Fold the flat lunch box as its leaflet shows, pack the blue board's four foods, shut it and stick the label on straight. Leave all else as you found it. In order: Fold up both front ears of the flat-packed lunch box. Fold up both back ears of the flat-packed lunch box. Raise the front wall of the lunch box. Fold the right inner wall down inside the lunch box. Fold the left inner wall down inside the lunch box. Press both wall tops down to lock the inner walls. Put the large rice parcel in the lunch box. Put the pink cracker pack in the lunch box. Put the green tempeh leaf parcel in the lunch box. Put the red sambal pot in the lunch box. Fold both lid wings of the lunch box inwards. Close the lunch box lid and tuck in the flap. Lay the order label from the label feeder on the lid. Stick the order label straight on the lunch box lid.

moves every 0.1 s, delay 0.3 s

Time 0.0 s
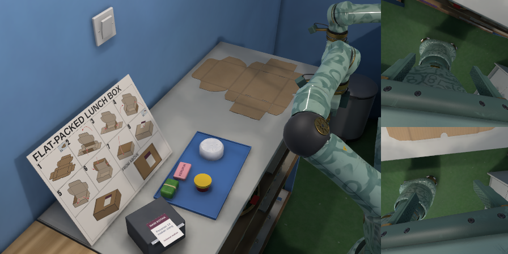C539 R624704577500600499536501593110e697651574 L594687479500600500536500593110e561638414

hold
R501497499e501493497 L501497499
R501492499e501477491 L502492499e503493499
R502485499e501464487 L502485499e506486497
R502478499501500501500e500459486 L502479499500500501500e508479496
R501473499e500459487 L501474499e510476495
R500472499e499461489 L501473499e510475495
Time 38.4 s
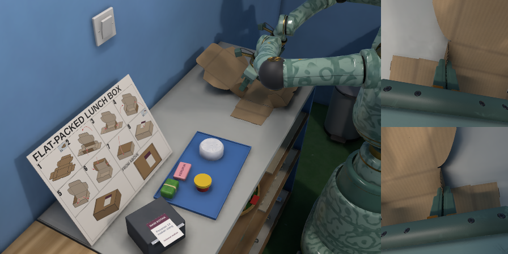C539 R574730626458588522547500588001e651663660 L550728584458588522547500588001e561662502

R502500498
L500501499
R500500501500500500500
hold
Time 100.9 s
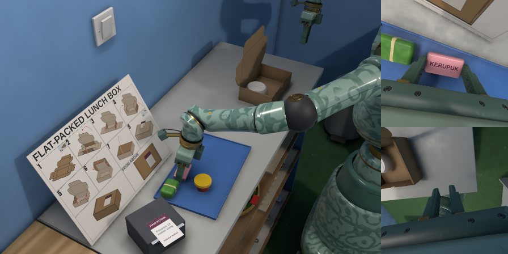C539 R615708636488597479549524584019e689660675 L494736484480598506528500596069e569658457

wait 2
L501476501
L503454503
L512452511500501500500e505476485
L523468522500502500500
L533484533500503499500
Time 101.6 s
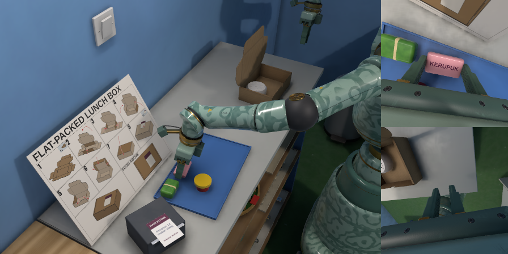C539 R615708636488597479549524584019e689660675 L493730484480598506528500596069e569657456

L541494541500503499500
L544498544500503499500
L545498545500504499500
L545499545500504499500
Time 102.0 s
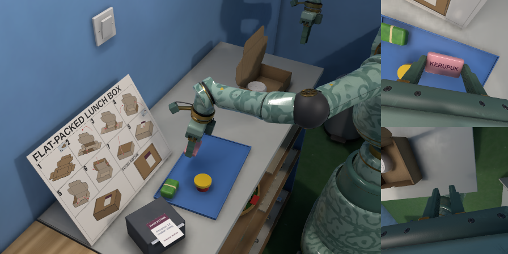C539 R615708636488597479549524584019e689660675 L506718497480598507531500595069e573649449

L544499544500504500500
L545499545500504500500e491495514
L545499545500503499500
L544499545501503499500
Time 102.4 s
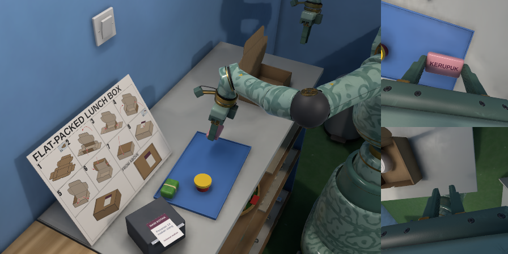C539 R615708636488597479549524584019e689660675 L524718515480598507536500593069e571649451

L544499545501504499500
L544499544500504500500
L543499544500503500500
L542499545500503500500
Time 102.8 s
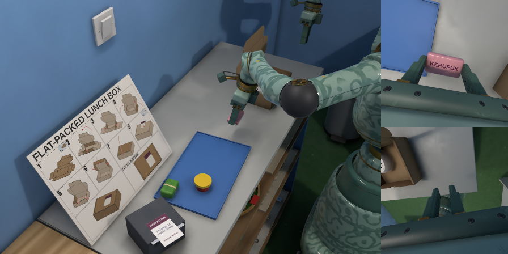C539 R615708636488597479549524584019e689660675 L540718532481598508540500592069e567647458

L540500547501504499500
L535501550501503499500
L532502553500503500500
L530502554500503500500
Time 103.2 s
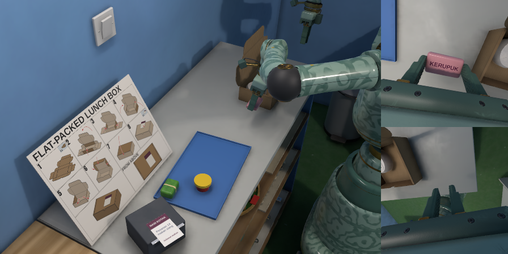C539 R615708636488597479549524584019e689660675 L558718551481598509544501590069e561647474

L528503553501503500500
L523502543
L516501531
L508500517501501500500
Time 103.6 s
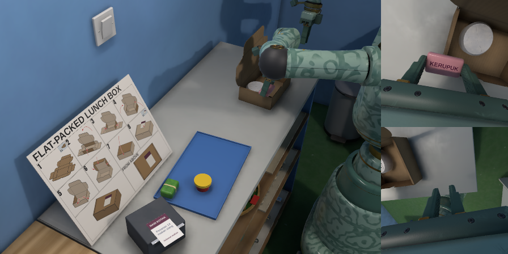C539 R615708636488597479549524584019e689660675 L571719573482598509548501588069e559647499

hold
L500499500
hold
L501501500
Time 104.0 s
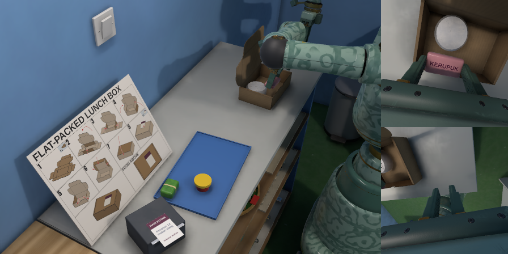C539 R615708636488597479549524584019e689660675 L577720585482598510550500587069e562648514

L501510499
L500519498
L500523498500501500500
L500523499
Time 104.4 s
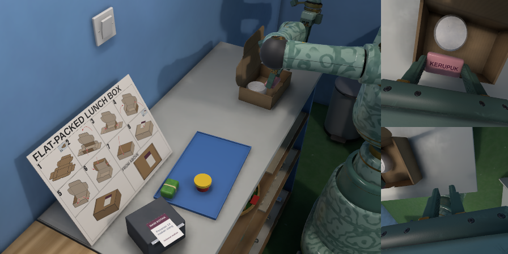C539 R615708636488597479549524584019e689660675 L577720585482598510550500587069e562648514

L500524499
L501524499
L500519499
L500513500
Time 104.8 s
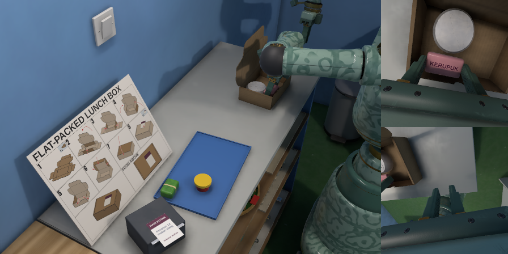C539 R615708636488597479549524584019e689660675 L577731584482598510550500586069e562656514

L498507501
L496502502
L496500502
L499500501500500500510
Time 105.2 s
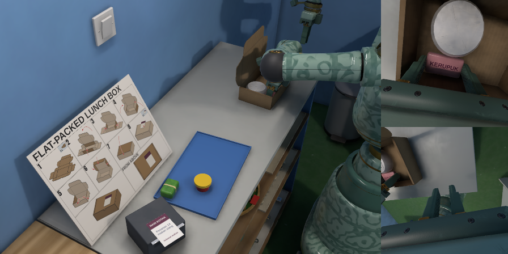C539 R615708636488597479549524584019e689660675 L577737584482598510550500586069e563660514

L500500500500500500507
hold
hold
hold
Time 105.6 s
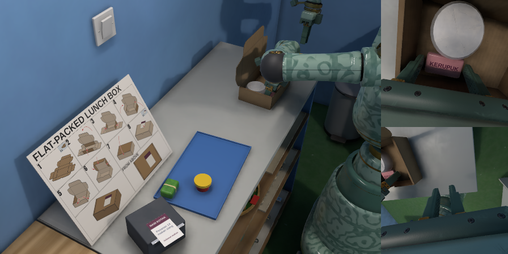C539 R615708636488597479549524584019e689660675 L576738585482598510550500586079e563660514

hold
L505473497
L508448493
L502444484500500501500
L492458474500499501503
L478474462
